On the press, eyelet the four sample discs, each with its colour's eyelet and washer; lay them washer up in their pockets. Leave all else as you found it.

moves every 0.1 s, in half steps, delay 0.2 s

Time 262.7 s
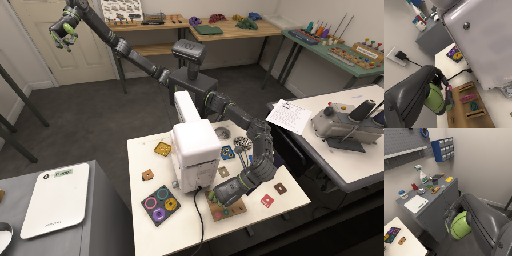C547 R375578431539570440417498444000t521544580i517548625m506544574r490540566l478539560e399609511 L535665316490599502590508543006t518469606i518439608m506456569r490459561l479460555e584646386

L534452585508486516500
L529450584507486512500
L522448585508486505500
L518448585508486497500
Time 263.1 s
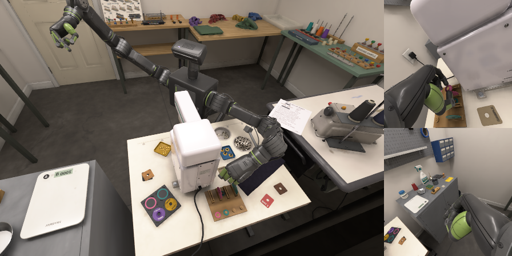C547 R375578432539570440417498444000t521544580i517548625m506544574r490540566l478539560e398609511 L542655334475597505582519553006t518469606i518439608m506456569r490459561l479460555e602652398

L511448585508486490500
L506450586509488485500
L500452580510490478500
L498456572509492476500
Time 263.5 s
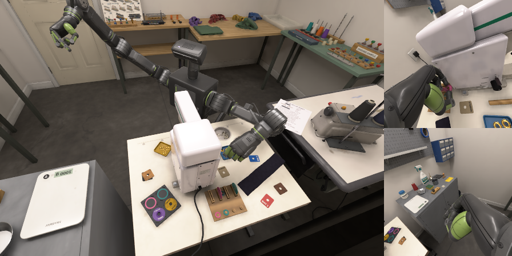C547 R375578432539570440417498444000t521544580i517548625m506544574r490540566l478539560e398609511 L545644353477597507576513563006t518469606i518439608m506456569r490459561l479460555e608655404

L496466554507494481500
L495478534506496487500
L496488517
L499496506501500497500
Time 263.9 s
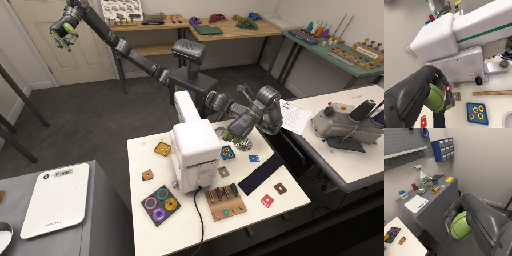C547 R375578432539570440417498444000t521544580i517548625m506544574r490540566l478539560e398609511 L546636367490599512573499568006t518469606i518439608m506456569r490459561l479460555e605649401

hold
hold
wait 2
L496498500
L494498501
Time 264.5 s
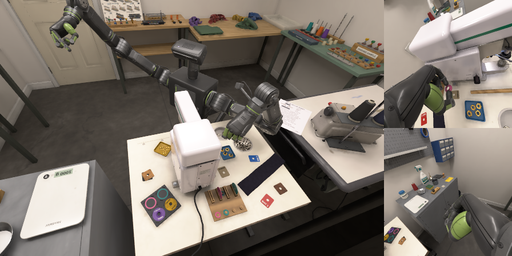C547 R375578432539570440417498444000t521544580i517548625m506544574r490540566l478539560e398609511 L546635368493599512573497568006t518469606i518439608m506456569r490459561l479460555e604648400

hold
hold
hold
B499500502
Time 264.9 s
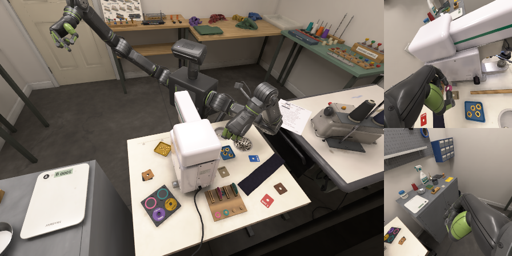C547 R375578432539570440417498444000t521544580i517548625m506544574r490540566l478539560e398609511 L545635368493599512573497568006t518469606i518439608m506456569r490459561l479460555e604648400

B496500510
B492500522
B487499535
B482499546
B478499555
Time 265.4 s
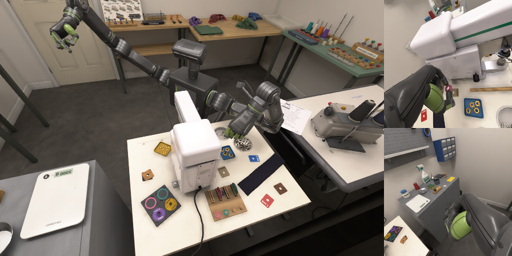C547 R378578429541570441419498441000t521544580i517548625m506544574r490540566l478539560e399609509 L549635371492599512571497570006t518469606i518439608m506456569r490459561l479460555e607648405

B475499563
B473498570
B471498575
B470498577
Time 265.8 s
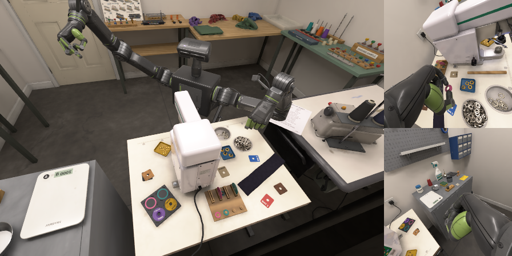C547 R395578417550570448429498429000t521544580i517548625m506544574r490540566l478539560e403609499 L574635387490599511559497581006t518469606i518439608m506456569r490459561l479460555e625648429

Lt499499500i501504499 B470498576
B471498575
B472498571
B474498566
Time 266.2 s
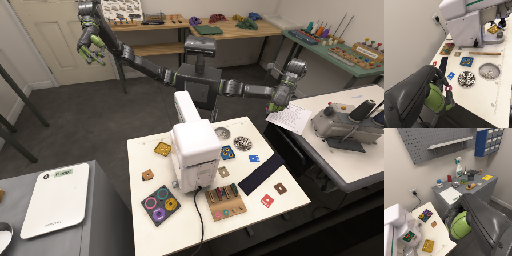C547 R423578404560570461448498415000t521544580i517548625m506544574r490540566l478539560e411609486 L603635416488599508539497592006t518469606i518439608m506456569r490459561l479460555e644648469

B477498559
B481499549
B485499539
B490500527
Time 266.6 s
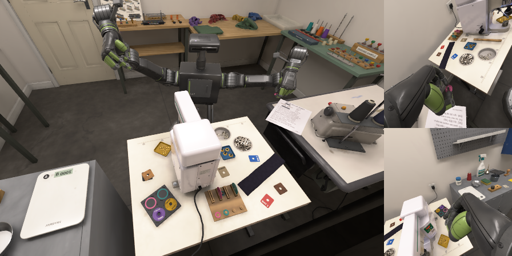C547 R448578399567570474466498406000t521544580i517548625m506544574r490540566l478539560e420609476 L623635447487599505519497598006t517469607i518439608m506456569r490459561l479460555e651648507

B495500515
hold
hold
hold
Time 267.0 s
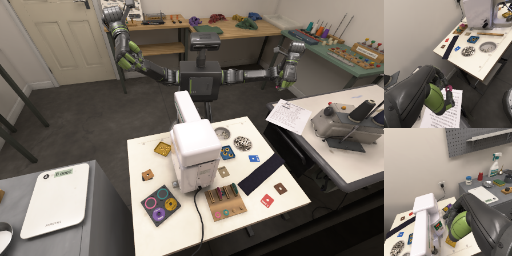C547 R460578398569570480474498403000t521544580i517548625m506544574r490540566l478539560e425609472 L629635461486599504510497599006t517469607i518439608m506456569r490459561l479460555e653648524

hold
hold
R498502501 L498502501
R497516499e500516500 L499514498e500516500
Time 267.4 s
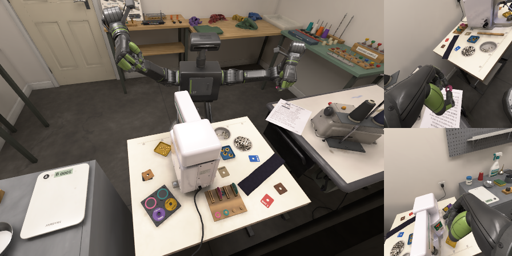C547 R460578397569570480474498403000t521544580i517548625m506544574r490540566l478539560e425609472 L629635461486599504510497599006t517469607i518439608m506456569r490459561l479460555e653648523

R499532498e502534499 L499532498e500534500
R499544498e497544499 L500544500e500544500
R500544500e494546501 L498544501e501544502
R498540501e498542501 L498538501e500540500
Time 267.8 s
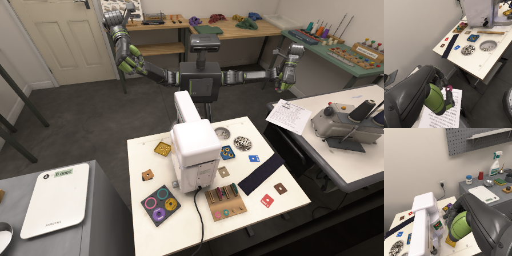C547 R459582397569570480474498403000t521544580i517548625m506544574r490540566l478539560e425613472 L629639461486599504510497599006t517469607i518439608m506456569r490459561l479460555e653651524

R498528501e510530501 L498526501e498530497
hold
hold
hold
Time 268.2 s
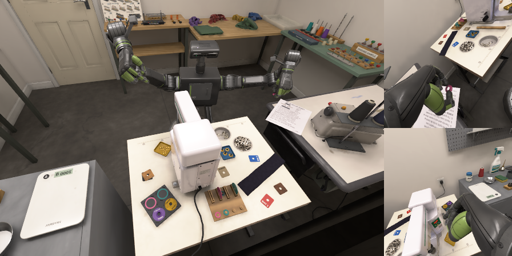C547 R459590397569569480474498403000t521544580i517548625m506544574r490540566l478539560e425622472 L629648461486599504510497599006t517469607i518439608m506456569r490459561l479460555e653660524

L499500498
hold
R499506498 L493500497
R499522494500500496500 L479502492499498503500
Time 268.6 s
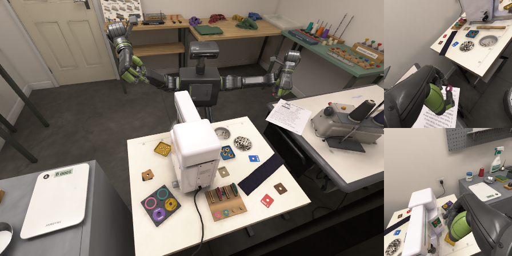C547 R460590398569570480474498403000t521544580i517548625m506544574r490540566l478539560e425622472 L629648461486599504510497599006t517469607i518439608m506456569r490459561l479460555e653660524

R497544488498500489500 L459506483498496508500
R497568483497500483500 L435510472499494513500
R497586480495500480500 L418512464498492515500
R496598479494500475500 L410514462496492517500
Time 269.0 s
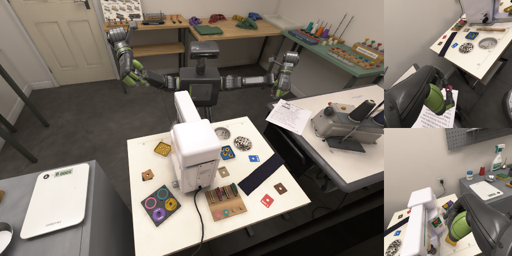C547 R460595396571567479474498403000t521544580i517548625m506544574r490540566l478539560e420627472 L625649459483599503509498600006t517469607i518439608m506456569r490459561l479460555e653660523

R499600479494500475500e435588524 L406514462497490518500
R502602480495498477500e445578532 L406514462497490518500
R502602480495498477500 L408516463497490518500t501499499i500502499
R501602478494500475500 L410516462497492518500
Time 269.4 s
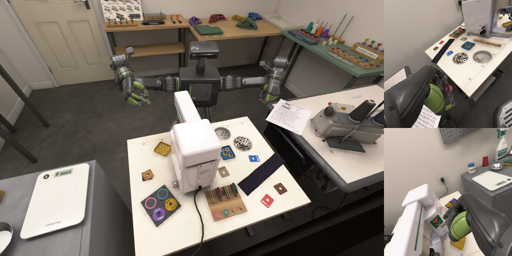C547 R460615392581553477473498404000t521544580i517548625m506544574r490540566l478539560e404646474 L606651450472596500503500600006t517469607i518439608m506456569r490459561l479460555e652658519

R501600478494500475500 L410516462497492518500
R501600478495500477500 L410514462497490518500e486478462
R501600478493500478500 L409516460497490518500e482474459
R502592480495500480500 L410514462494490518500
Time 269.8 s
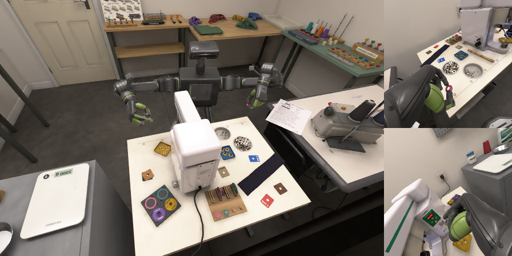C547 R461637387590537476474499403000t521544580i517548625m506544574r490540566l478539560e396661481 L585655442460591496496502600006t518469607i518439608m506456569r490459561l479460555e650655511

R503582482496500482500 L408516463496490517500
R500556486496500486500 L410514462497490518500
R499534491497500492500 L410516462497490518500
R501514497 L411516463496490519500e462480443
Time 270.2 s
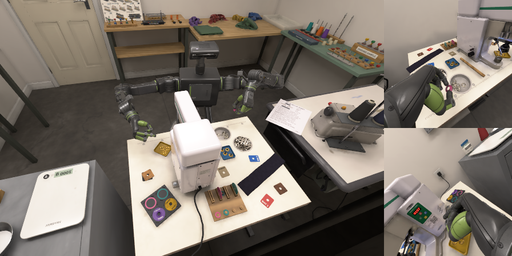C547 R461656382594521475474500403000t521544580i517548625m506544574r490540566l478539560e393670485 L565658432449585491488504599006t518469607i518439608m506456569r490459561l479460555e645650500

L410516464496490519500e454478441
R501498502500500500500 L408514463497490518500e448482436
L410514462497490518500e443488434
L410516462497490518500e439492437
